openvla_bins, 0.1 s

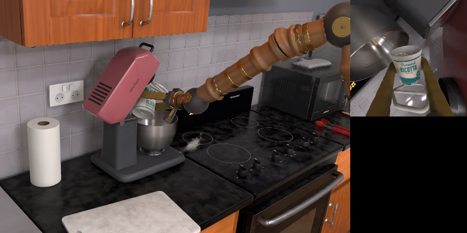R -136 -67 1663, -66 -4 75, -66 -44 -61, 86. Camera 806, 8 -93 -36

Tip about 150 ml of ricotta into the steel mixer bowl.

128 128 128 128 128 128 139
